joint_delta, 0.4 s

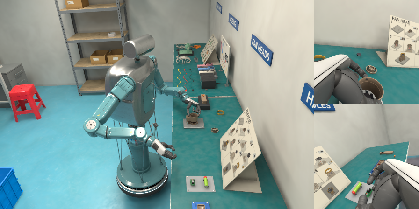R joints -35 56 25 124 4 -35 131, 459 -463 148, 78 38 -50, 44 -90 0, 17, tips 17 24 106, 17 69 107, 7 44 74. L joints 12 24 -32 121 15 -49 78, 463 43 83, 18 -79 -59, -97 -24 3, 36, tips 16 -11 124, 15 -79 125, 6 -45 62. Torso joints 283. Base. Camera 737 -1438 1045, -31 81 -50, 95 31 -7

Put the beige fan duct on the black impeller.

Rt500500500i500500500m500500500 L489497497471495535492485t501472495i504528494m500500501 B500500500
